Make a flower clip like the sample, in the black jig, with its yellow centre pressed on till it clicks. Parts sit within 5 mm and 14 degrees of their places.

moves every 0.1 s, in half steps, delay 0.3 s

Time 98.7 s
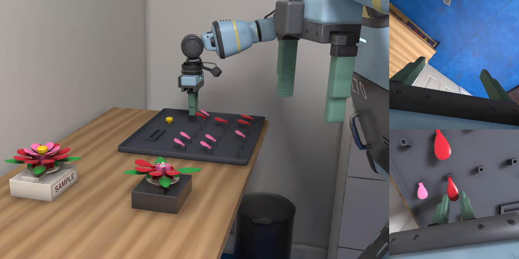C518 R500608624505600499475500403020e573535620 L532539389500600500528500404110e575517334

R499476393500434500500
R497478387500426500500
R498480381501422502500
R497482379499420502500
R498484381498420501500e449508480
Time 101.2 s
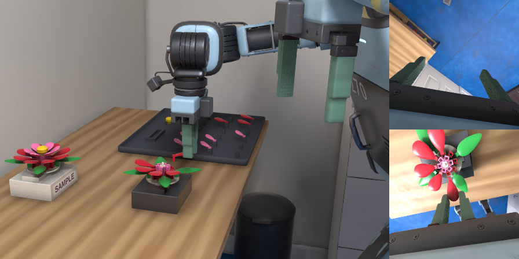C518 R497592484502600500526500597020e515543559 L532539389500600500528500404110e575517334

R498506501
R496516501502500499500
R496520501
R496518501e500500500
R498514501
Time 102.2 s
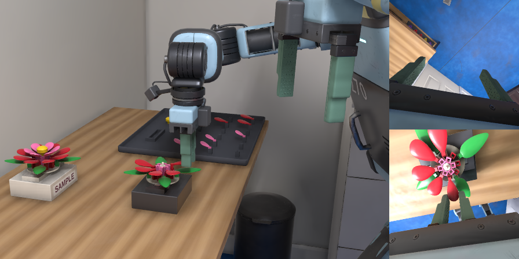C518 R497597484502600500525499597020e516545558 L532539389500600500528500404110e575517334

hold
hold
R500500500500500500510
hold
hold
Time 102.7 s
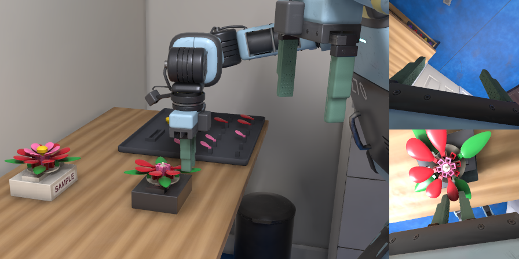C518 R497599484502600500525499597020e516546558 L532539389500600500528500404110e575517334

hold
R500498500
R500490500
R500480500
R500474500
R502472516500506500500
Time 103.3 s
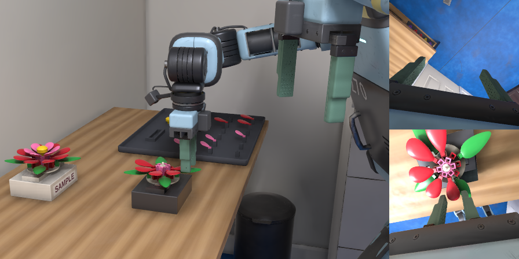C518 R497598484502600500525499597030e516546558 L532539389500600500528500404110e575517334

R507476544500518500500
R510484570501534502500
R514492592501552502500
R518498607502566499503
R517502613502574499500
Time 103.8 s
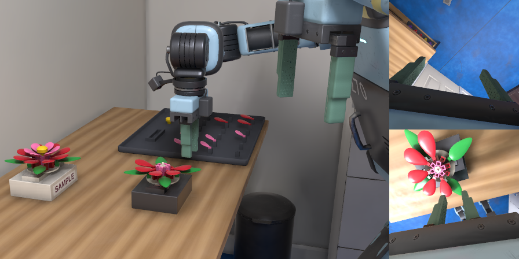C518 R497592490501600500534499594030e516543563 L532539389500600500528500404110e575517334

R518506617500578500500e564496601
R518510617500580500500e571490597
R518510615502580499500
R518512617502580499500
R518512617502580499500
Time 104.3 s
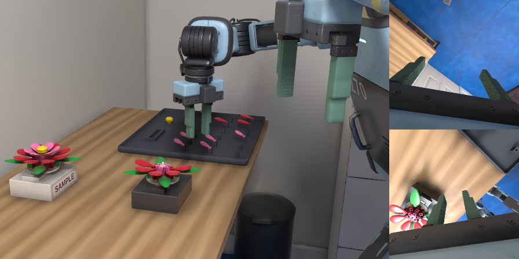C518 R502592521500600500585500552033e529543589 L532539389500600500528500404110e575517334

R518514617502580499500
R518514615502580499503
R518514615502580499500
R518516615502580499500
R520518615501578498500
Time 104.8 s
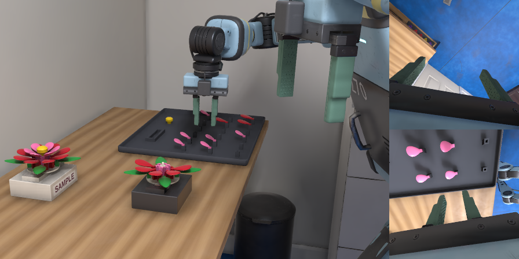C518 R508596556501600501596500471036e558539614 L532539389500600500528500404110e575517334

R520518615501578498500
R518518615501580498500
R518518615502580499500
R517520613500580500500
R517522605499574498500
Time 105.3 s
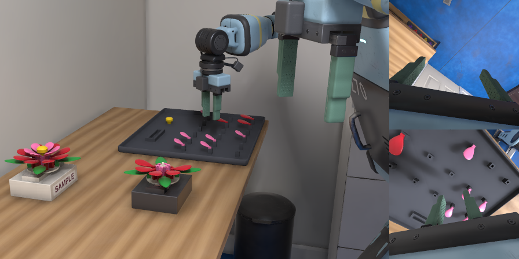C518 R514601588503600501548500412036e579532622 L532539389500600500528500404110e575517334

R516520593499566498500
R511516572501552498500
R507514550502536499500
R505510528500520500500
R503504512500508500500
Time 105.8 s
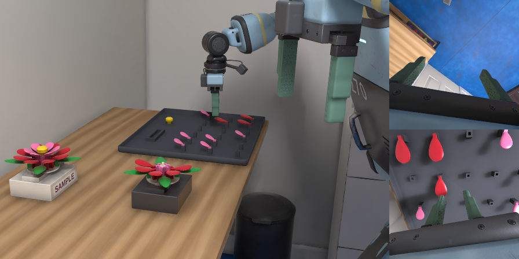C518 R518605614504600499488500401036e588527623 L532539389500600500528500404110e575517334

R501500502
hold
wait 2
R500514500
R499528498500498500500
R499528498
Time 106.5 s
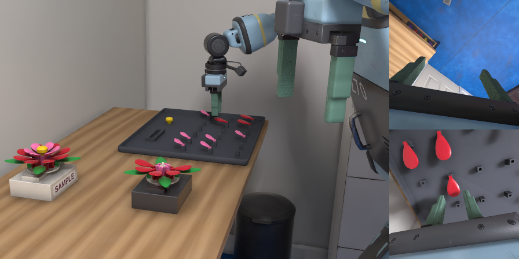C518 R519607619505600499475500403036e589527624 L532539389500600500528500404110e575517334

R498518501500500500482
R500508500
R500502500
hold
hold
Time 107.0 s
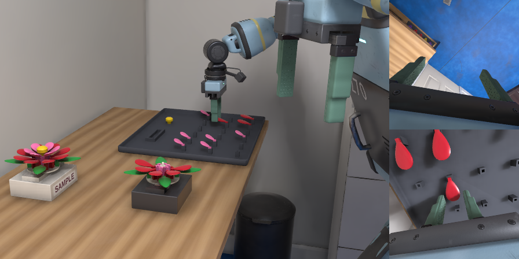C518 R519612619505600499475500403030e587528623 L532539389500600500528500404110e575517334

R500492500
R500484500500500500496
R500472500
R499464496500496500500
R495462472500482500500
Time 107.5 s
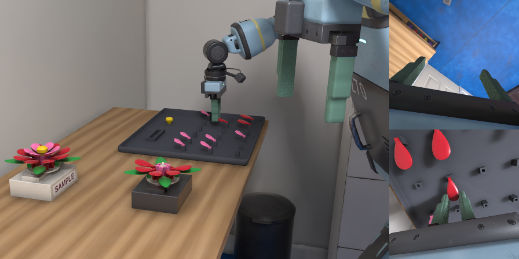C518 R519612619505600499475500403021e587528623 L532539389500600500528500404110e575517334

R490466447500466500500
R485470421501442502500
R482474401501420502500
R480476392501402502500
R478478386500394500500e448524493
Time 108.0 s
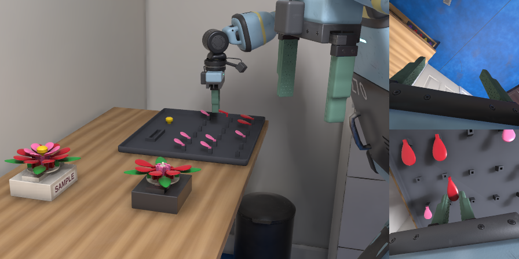C518 R517603613504600500489500401020e588527623 L532539389500600500528500404110e575517334

R480480383500390500500e434520486
R477480382499388502500e429520481
R480484383498390501500e423530473
R480486383498390501500e417530466
R477488382498390501500e410524457
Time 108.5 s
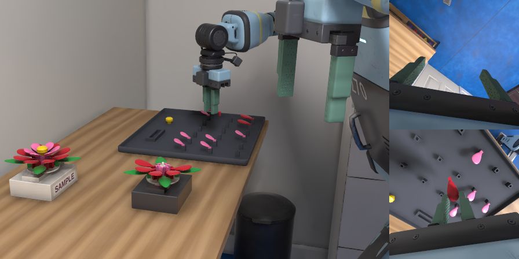C518 R511596580501600503580501440020e572533620 L532539389500600500528500404110e575517334

R477488380498390501500
R479488381498390499500
R481490381498388499500
R479492381498390501500e411506420
R479494381500390500500
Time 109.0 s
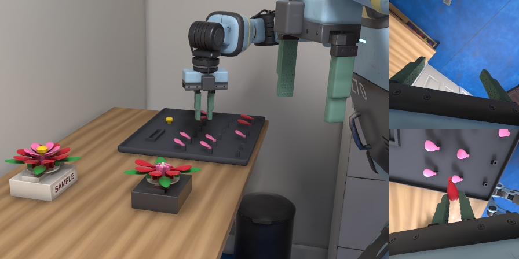C518 R505592547499600501592500540020e547541607 L532539389500600500528500404110e575517334

R479494381499390498500
R480498383499390498500
R483502395498400499500
R485504413498416501500
R488508437500436500500
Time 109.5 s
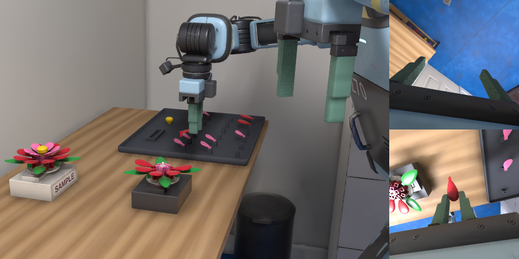C518 R500590517501600501520499598020e528542588 L532539389500600500528500404110e575517334

R491508459500458500500
R497504480498480501500
hold
hold
hold
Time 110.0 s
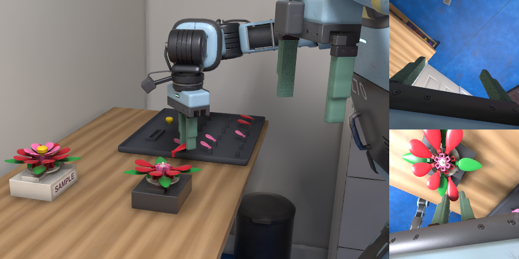C518 R496592495502600501450500587020e518543568 L532539389500600500528500404110e575517334

R498510499
R495520497
R497520497
R498516499
R500514500
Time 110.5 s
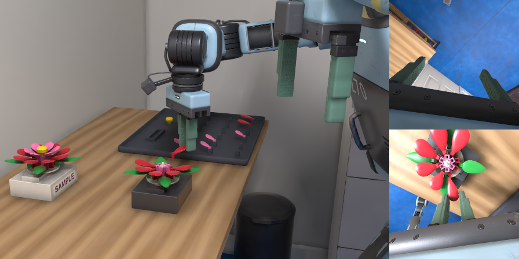C518 R496592495501600501449500586020e518543568 L532539389500600500528500404110e575517334

R500514500
R500514500
R500514500e499498498
hold
hold
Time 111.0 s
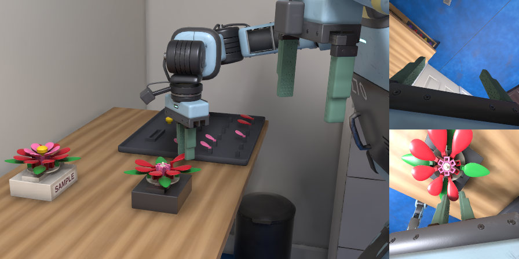C518 R495597495501600501450500586020e519546568 L532539389500600500528500404110e575517334

hold
hold
R500500500500500500510
hold
hold
hold
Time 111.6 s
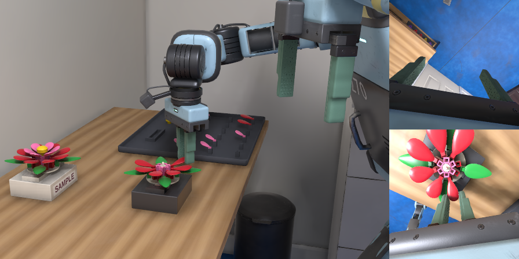C518 R495599495501600501450500586020e518545568 L532539389500600500528500404110e575517334

R500498500
R500490500
R500480500
R500474500
R506472515500510500500
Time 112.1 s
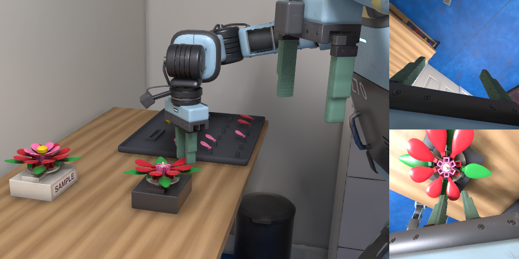C518 R495598495502600501450500586030e518545568 L532539389500600500528500404110e575517334

R515476542500526500500
R523484571500546500500
R530492591500570500500
R535498602500590500503
R537504610500602500500
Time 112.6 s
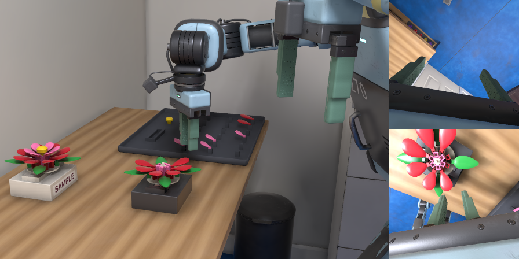C518 R498592503501600500467500595030e521543576 L532539389500600500528500404110e575517334

R538508614501610502500e582494598
R539512616502612501500e591490594
R539512616502612499500e596486582
R538514614500612500500e605480576
R538516614500612500500e608474565
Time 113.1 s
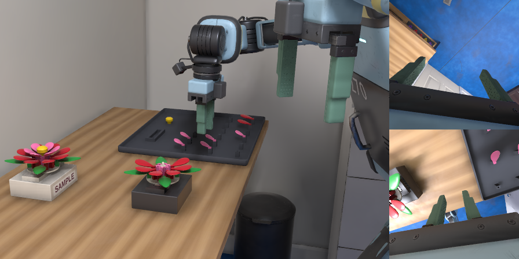C518 R507592530499600500551500586033e537543598 L532539389500600500528500404110e575517334

R540516614502610499500e610468556
R540516612502610499503
R538518614501612498500
R538518614501612498500
R540520614501610498500
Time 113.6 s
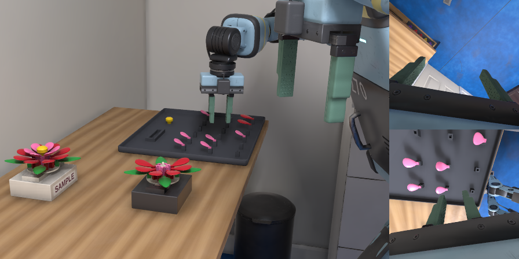C518 R518596562500600501600500498033e566536618 L532539389500600500528500404110e575517334

R540522612501610498500
R538522612501610498500
R536522604501604498500e560472499
R532522589500592500500
R523518571500574500500
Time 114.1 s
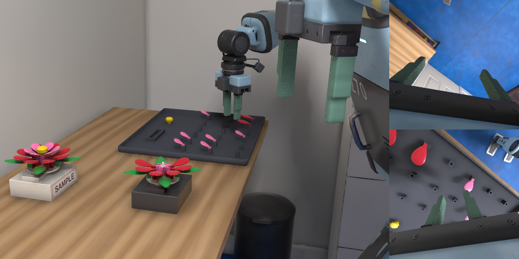C518 R531603597504600501536500407036e596522624 L532539389500600500528500404110e575517334

R518514551499552498500
R510510529500530500500
hold
hold
hold
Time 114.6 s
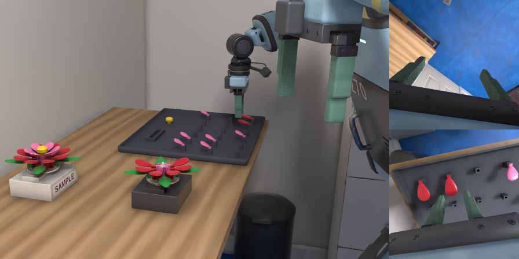C518 R537607614504600498475500403036e604519623 L532539389500600500528500404110e575517334

hold
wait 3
R499514498
R499528498
R500526500
R500516500500500500482
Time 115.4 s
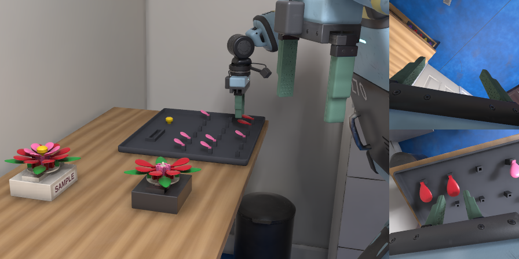C518 R537607614504600499475500403036e603519623 L532539389500600500528500404110e575517334

R500508500
hold
hold
hold
R500492500
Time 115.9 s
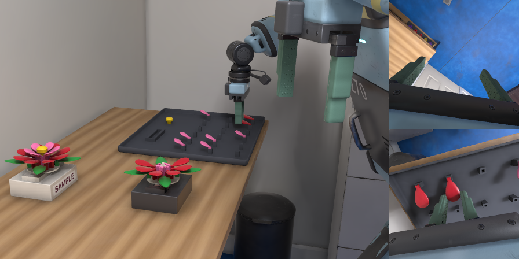C518 R537612614504600499475500403023e601520623 L532539389500600500528500404110e575517334

R500484500500500500497
R500472500
R498464494
R490462476500506500500
R479466452500514500500
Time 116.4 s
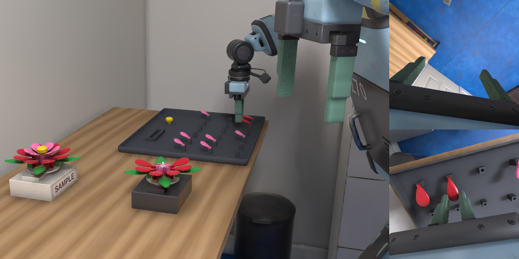C518 R537610614504600499475500403020e603519623 L532539389500600500528500404110e575517334

R467472428500524500500
R460474411500532500500
R455476400500538500500
R454478394501544502500
R453480392501546502500
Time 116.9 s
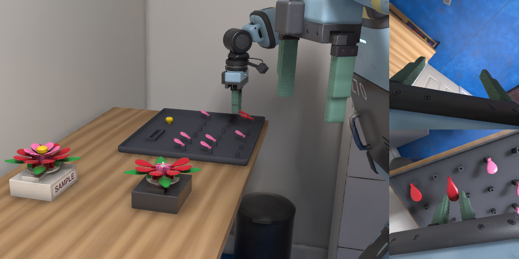C518 R532601604504600499465500406020e600520623 L532539389500600500528500404110e575517334

R454482394501546502500
R452484395500546500500e399538477
R453484392500546500500
R451484393501544502500
R453490392501544502500
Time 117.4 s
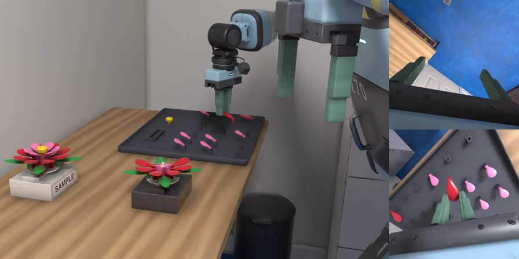C518 R518595572502600499428500430020e574533621 L532539389500600500528500404110e575517334

R454490394500546500500
R453490392500546500500
R451492393502546499500e402518418
R451492393502546501500e411512412
R453496392501544502500e419510403
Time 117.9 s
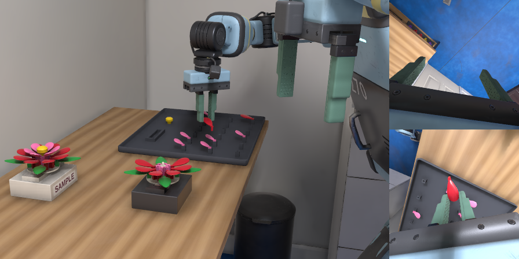C518 R505591543501600499406500467020e545543605 L532539389500600500528500404110e575517334

R456498394500544500500
R461502405500540500500
R465504420501534502500
R475508443500526500500e477530436
R484508463500516500500e496560445
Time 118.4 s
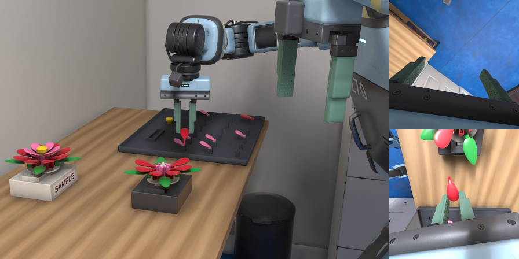C518 R493590516501600501400501504020e526545584 L532539389500600500528500404110e575517334

R492506484e503550466
R497502497501502502500
hold
hold
hold
